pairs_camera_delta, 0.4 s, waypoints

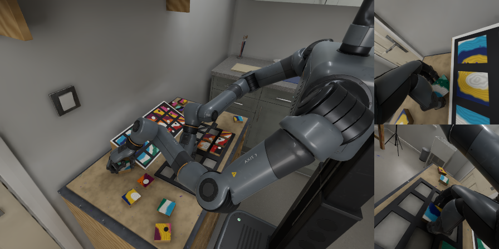R 9 167 783, 6 82 57, -46 53 -71, 45, tips 17 14 123, 26 76 125, 6 76 125, -14 43 57. L -263 177 774, -2 81 59, 96 -15 24, 45, tips 16 -15 123, 26 -78 124, 6 -77 125, -13 -42 56. Base. Camera 645, 3 -80 -60

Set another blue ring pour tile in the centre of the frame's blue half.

R: position x=+0 y=+0 z=+0 rotation rx=+0.0 ry=+0.0 rz=-0.1 grip=-1 thumb thumb_x=+0 thumb_y=-1 thumb_z=+0 index index_x=+0 index_y=+1 index_z=+0 middle middle_x=+0 middle_y=+1 middle_z=+0 ring ring_x=+0 ring_y=+0 ring_z=+0 | L: position x=-2 y=-3 z=-6 grip=-15 thumb thumb_x=+1 thumb_y=-13 thumb_z=-2 index index_x=-1 index_y=+7 index_z=-1 middle middle_x=+0 middle_y=+6 middle_z=-1 ring ring_x=+0 ring_y=+0 ring_z=+0 | base forward=+0 left=+0 turn_left=+0.0
